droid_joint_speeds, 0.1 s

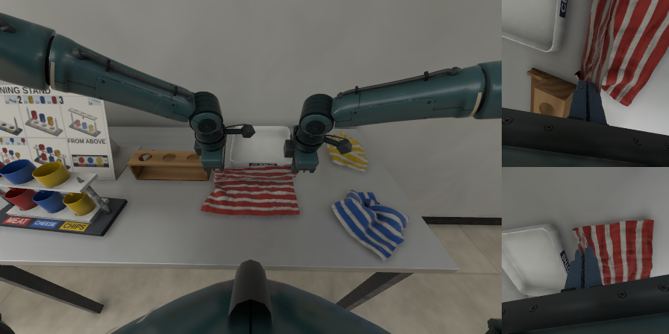R joints 111 31 -120 104 86 -62 -17, 509 -128 105, 31 0 -95, -95 0 -31, 2. L joints 120 18 -131 101 96 -52 166, 512 88 109, 32 0 -95, -95 0 -32, 2. Torso joints 394. Base. Head 0 43. Camera 112 0 477, 73 0 -68, 0 -100 0

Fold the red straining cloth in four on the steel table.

[0.00, 0.06, -0.14, 0.42, -0.61, 0.11, 0.60, 1.00, -1.18, 0.75, 1.37, 0.43, -1.49, -1.20, 0.24, 1.00, 0.005, 0.000, 0.000, 0.00, 0.00, 0.00]
